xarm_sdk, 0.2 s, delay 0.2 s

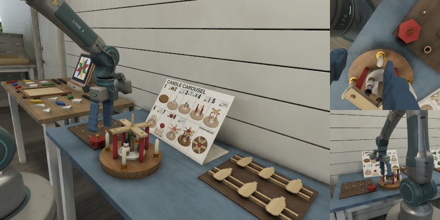R 392 -56 140, 1 -1 -100, 99 12 0, 68. Base. Camera -133 -573 442, 84 44 -31, 48 -87 7
arm.set_servo_cartesian([391.6, -56.0, 139.6, 179.7, 0.5, 96.8])
arm.set_gripper_position(644)
base.move(0.0, 0.0, 0.0)

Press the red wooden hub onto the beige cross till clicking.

arm.set_servo_cartesian([437.4, 15.3, 105.3, 180.0, 0.1, 101.7])
arm.set_gripper_position(780)
base.move(0.1, 0.2, 0.0)
